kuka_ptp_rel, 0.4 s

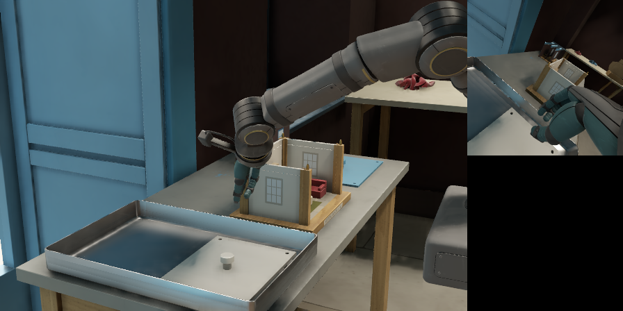R joints -65 51 -51 92 -6 53 121, 528 108 136, 28 -1 -96, 8 -100 4, 19, tips 13 23 104, 18 55 105, 3 55 105. Torso joints 559. Base. Camera 69 1121 538, 41 -87 -28, -91 -42 0

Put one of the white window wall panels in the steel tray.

PTP_REL {A1 -6.14, A2 -3.10, A3 -13.37, A4 16.60, A5 -4.49, A6 -19.14, A7 8.23}
GRIP(17.4)
SET_thumb({thumb_x 0.1, thumb_y 1.2, thumb_z 0.1})
